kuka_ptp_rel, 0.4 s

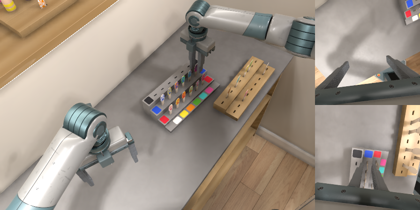R joints 63 14 -66 53 60 -87 -73, 750 -153 105, 0 0 -100, -96 -29 0, 28. L joints 46 56 -52 125 70 -102 59, 471 315 213, 0 0 -100, 0 -100 0, 128. Torso joints 846. Base. Camera 123 288 952, 53 -21 -82, -47 -88 -8

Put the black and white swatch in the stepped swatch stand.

R: PTP_REL {A1 0.74, A2 4.51, A3 1.10, A4 7.95, A5 1.35, A6 -4.14, A7 2.14}
L: PTP_REL {A1 0.02, A2 -0.04, A3 -0.02, A4 0.02, A5 -0.01, A6 -0.04, A7 0.05}
